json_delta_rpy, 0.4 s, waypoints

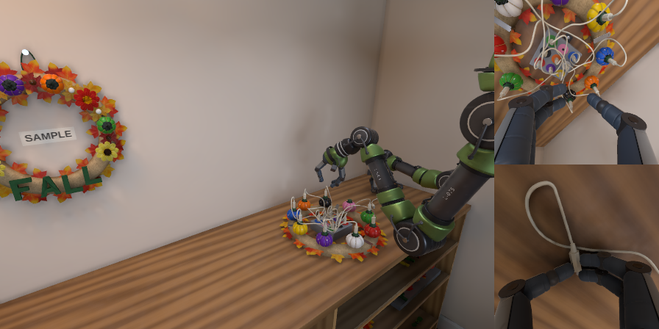R 668 -381 -1, 2 -2 -100, -73 68 -3, 5, tips 0 -11 128, 12 12 130, -12 9 130. L 567 165 231, 31 -9 -95, 82 53 22, 30, tips 0 24 145, 12 -23 147, -12 -23 146. Base. Camera -62 972 630, 79 -53 -31, -56 -83 -3

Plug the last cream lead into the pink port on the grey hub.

{"right": {"position": {"x": 2.5, "y": 24.4, "z": 37.0}, "rotation": {"roll": 4.8, "pitch": 2.4, "yaw": -2.7}, "grip": 0.00, "thumb": {"thumb_x": 0.0, "thumb_y": 8.7, "thumb_z": -4.8}, "index": {"index_x": 0.0, "index_y": -8.1, "index_z": -3.3}, "middle": {"middle_x": 0.0, "middle_y": -6.2, "middle_z": -3.0}}, "left": {"position": {"x": 1.9, "y": -9.7, "z": -2.4}, "rotation": {"roll": 2.4, "pitch": -2.4, "yaw": -1.8}, "thumb": {"thumb_x": 0.0, "thumb_y": 0.1, "thumb_z": 0.0}, "index": {"index_x": 0.0, "index_y": -0.1, "index_z": -0.1}, "middle": {"middle_x": 0.0, "middle_y": -0.4, "middle_z": 0.0}}, "base": {"forward": 0.0, "left": -0.3, "turn_left": 0.0}}
